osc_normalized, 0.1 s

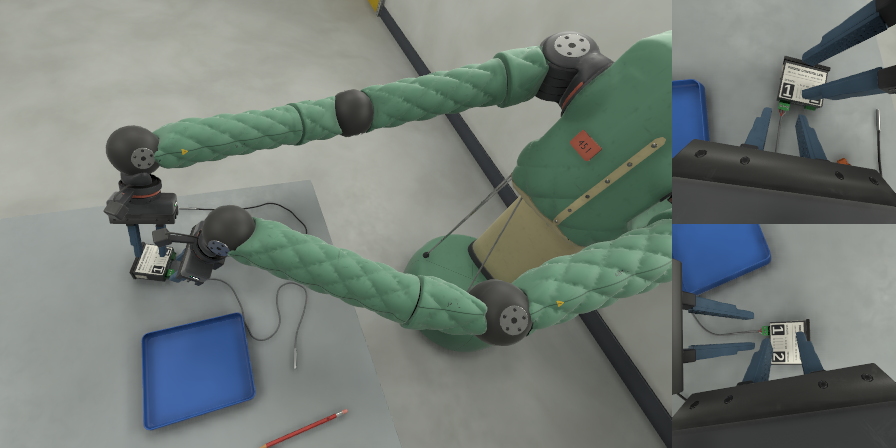R 1111 -288 71, 21 42 -88, 93 -37 4, 34. L 1071 -236 50, 47 -29 -83, -53 -85 0, 35. Camera 1047 147 748, -39 -41 -82, -86 48 17

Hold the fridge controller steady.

[0.000, -0.001, 0.000, 0.000, 0.000, 0.000, 0.38, -0.003, -0.003, -0.002, 0.000, 0.000, 0.000, 0.43]
